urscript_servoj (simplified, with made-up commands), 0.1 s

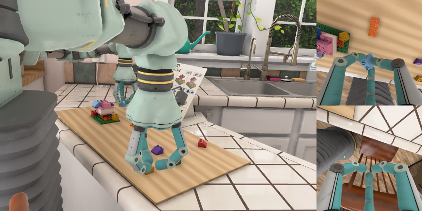R joints 116 51 -112 112 -106 100 -81, 451 -268 194, 0 0 -100, 30 -96 0, 12, tips 0 -14 133, 12 7 133, -12 7 133. L joints 69 70 -60 113 -136 126 -19, 410 393 130, -2 -2 -100, 97 -26 -1, 21, tips 0 13 141, 21 -6 144, -21 -5 144. Torso joints 350. Base. Camera 393 -701 442, 14 95 -28, 99 -13 5
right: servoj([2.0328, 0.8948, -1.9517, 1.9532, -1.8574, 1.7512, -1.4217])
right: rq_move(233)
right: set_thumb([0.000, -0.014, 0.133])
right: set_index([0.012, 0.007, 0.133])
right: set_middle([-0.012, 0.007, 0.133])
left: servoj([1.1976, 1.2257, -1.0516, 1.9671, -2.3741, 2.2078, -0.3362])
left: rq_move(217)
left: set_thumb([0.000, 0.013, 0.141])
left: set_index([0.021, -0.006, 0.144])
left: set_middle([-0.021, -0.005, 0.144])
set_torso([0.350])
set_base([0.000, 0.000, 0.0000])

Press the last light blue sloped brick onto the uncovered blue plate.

right: servoj([2.0325, 0.8940, -1.9521, 1.9523, -1.8576, 1.7514, -1.4220])
right: set_thumb([0.000, -0.014, 0.132])
left: servoj([1.1338, 1.3820, -1.0003, 1.9058, -2.3226, 2.1730, -0.2052])
left: rq_move(244)
left: set_index([0.000, -0.003, 0.135])
left: set_middle([0.001, -0.003, 0.135])
set_base([0.000, 0.000, 0.0001])
